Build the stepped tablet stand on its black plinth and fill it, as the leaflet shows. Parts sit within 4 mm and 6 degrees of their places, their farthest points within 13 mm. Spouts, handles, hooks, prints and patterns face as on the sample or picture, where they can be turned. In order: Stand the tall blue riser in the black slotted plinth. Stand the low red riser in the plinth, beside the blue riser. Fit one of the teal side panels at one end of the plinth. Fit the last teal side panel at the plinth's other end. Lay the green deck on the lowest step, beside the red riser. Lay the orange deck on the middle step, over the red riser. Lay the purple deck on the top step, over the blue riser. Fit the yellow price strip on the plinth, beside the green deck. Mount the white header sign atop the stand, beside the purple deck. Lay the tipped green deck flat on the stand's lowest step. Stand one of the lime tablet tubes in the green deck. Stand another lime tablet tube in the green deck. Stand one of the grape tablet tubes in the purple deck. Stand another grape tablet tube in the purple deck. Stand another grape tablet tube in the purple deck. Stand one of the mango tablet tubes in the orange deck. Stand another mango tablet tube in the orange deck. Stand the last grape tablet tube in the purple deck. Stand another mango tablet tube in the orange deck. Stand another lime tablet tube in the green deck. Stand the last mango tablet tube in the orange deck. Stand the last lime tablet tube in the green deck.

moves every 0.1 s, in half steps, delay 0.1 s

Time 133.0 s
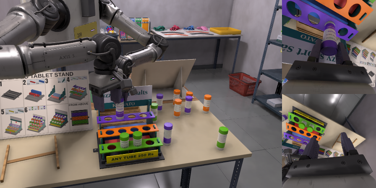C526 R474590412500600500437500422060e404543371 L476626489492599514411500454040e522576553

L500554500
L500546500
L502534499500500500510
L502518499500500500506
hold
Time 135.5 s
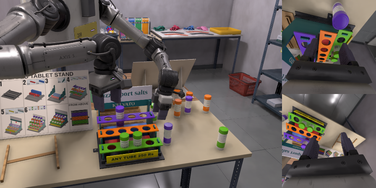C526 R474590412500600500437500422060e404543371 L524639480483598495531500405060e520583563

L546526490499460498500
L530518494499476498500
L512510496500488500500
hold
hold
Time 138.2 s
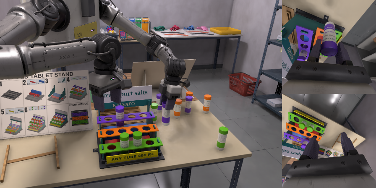C526 R474590412500600500437500422060e404543371 L528624479485599494535499406040e523577563

L454460517500566500500e516472501
L454474517500570500500e512476499
L451486517500572500500e508482497
L448494516501574502500
L449494518501574502500
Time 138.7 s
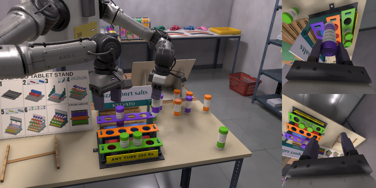C526 R474590412500600500437500422060e404543371 L516615484484599504474500403040e527571564

L452492518500574500500
L451492517500574500500
L451492517502574499500
L453492516502574499500
L453492516500572500500
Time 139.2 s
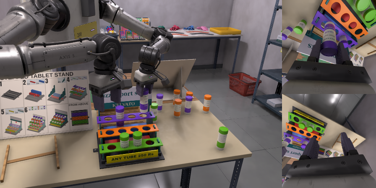C526 R474590412500600500437500422060e404543371 L503614488491599514419501442040e528568561

L453494516501570502500
L459508514501562502500
L468522510500550500500
L480530506500530500500
L492532503500514500500
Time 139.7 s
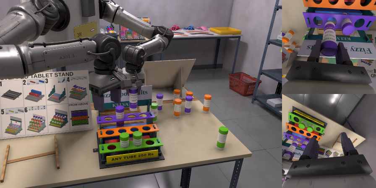C526 R474590412500600500437500422060e404543371 L491615492500599517400501497040e528566557

L498522501
hold
hold
hold
L501512497
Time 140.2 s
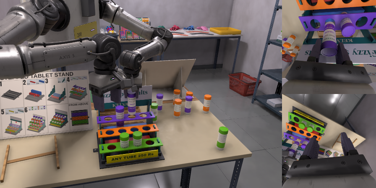C526 R474590412500600500437500422060e404543371 L490620493501599517400501503040e527567557

L501526497499500503500
L501538497
L502544499
L500552500
L498554501
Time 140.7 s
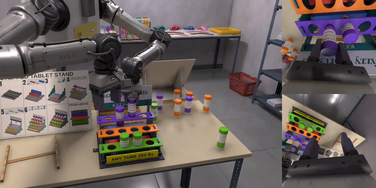C526 R474590412500600500437500422060e404543371 L490629492500599517400499503040e526571558

L500546500
L500534500500500500510
L500518500500500500506
hold
hold
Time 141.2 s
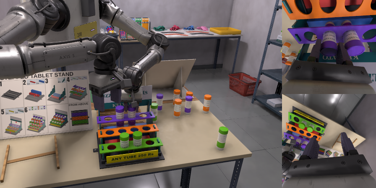C526 R474590412500600500437500422060e404543371 L490638492500599517400499503042e523575558

L500498500
L500484500
L502466499
L507444500500496500500
L518432502500492500513
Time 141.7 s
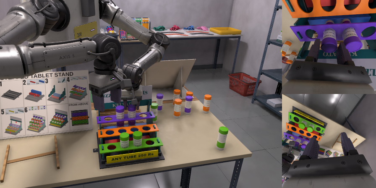C526 R474590412500600500437500422060e404543371 L490633492500599516400499503046e524574558

L544446508500478500500
L571470515500464500500
L596496524500448500500
L614510531500436500500
L620518541500430500500
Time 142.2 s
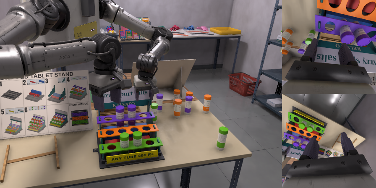C526 R474590412500600500437500422060e404543371 L508624496495599515404499472059e529568566

L618520548500430500500
L612524557502428499500
L608528562502428499500
L602530571500428500500
L598532578500430500500
